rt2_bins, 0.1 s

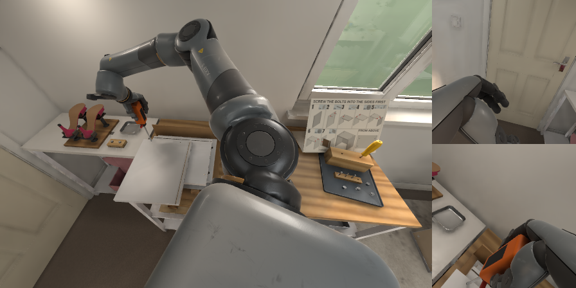R 661 -426 1036, -1 1 -100, 44 -90 -1, 36, tips 17 21 124, 26 73 125, 6 73 124, -14 66 121. L 521 170 1137, 52 -48 -71, -68 -74 0, 49, tips 17 -14 124, 27 -80 125, 6 -80 125, -16 -81 121. Base. Head -64 49. Camera 84 -70 1486, 28 -59 -76, -90 -43 0

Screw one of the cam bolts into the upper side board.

0 128 128 128 128 128 128 199 128 128 128 128 128 128 128 128 128 128 128 128 128 128 128 128 128 128 125 128 128 128 128 128 128 128 128 128 128 128 128 128 128 128 128 128
